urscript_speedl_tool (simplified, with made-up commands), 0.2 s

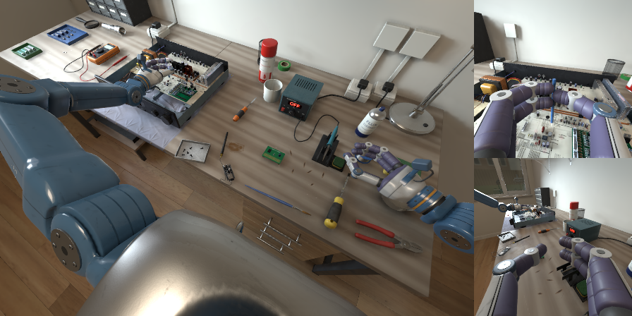R 299 427 268, -56 17 81, 83 0 56, 19, tips 0 -18 145, 12 17 147, -12 18 147. L -294 484 744, 34 14 93, 94 -1 -34, 0, tips 0 8 131, 12 -7 131, -12 -7 131. Camera 607, -1 86 52, 100 1 0

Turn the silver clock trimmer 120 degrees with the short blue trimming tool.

right: speedl(in_tool([0.000, 0.000, 0.000, 0.00, 0.00, 0.00]), a=5)
right: rq_move(217)
right: set_thumb([0.000, 0.000, 0.000])
right: set_index([0.000, 0.000, 0.000])
right: set_middle([0.000, 0.000, 0.000])
left: speedl(in_tool([-0.003, -0.008, 0.000, 0.98, -0.03, -0.16]), a=5)
left: rq_move(255)
left: set_thumb([0.000, 0.000, 0.000])
left: set_index([0.000, 0.000, 0.000])
left: set_middle([0.000, 0.000, 0.000])
